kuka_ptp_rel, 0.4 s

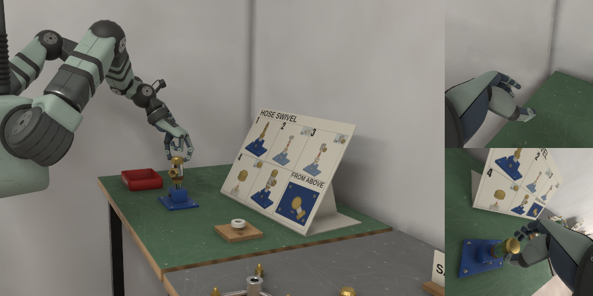R joints 140 -12 41 92 70 -30 52, 506 -94 141, 0 0 -100, 49 -87 1, 40, tips 13 14 104, 20 66 105, 5 66 105, -9 34 55. L joints 136 14 27 85 34 2 44, 689 190 197, 47 -40 -78, -65 -76 0, 34, tips 13 -7 105, 13 -71 105, 5 -37 63, -9 -34 55. Torso joints 695. Base. Camera -289 -1190 442, 65 73 -20, 75 -66 1

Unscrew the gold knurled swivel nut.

R: PTP_REL {A1 -0.62, A2 -0.10, A3 -0.07, A4 0.16, A5 -0.23, A6 0.53, A7 0.60}
R: GRIP(43.9)
R: SET_thumb({thumb_x 0.0, thumb_y -3.7, thumb_z 0.1})
R: SET_index({index_x 0.0, index_y 1.9, index_z 0.5})
R: SET_middle({middle_x 0.0, middle_y 2.0, middle_z 0.5})
L: PTP_REL {A1 -0.03, A2 -0.02, A3 0.00, A4 -0.06, A5 0.00, A6 -0.03, A7 -0.01}
L: GRIP(34.3)
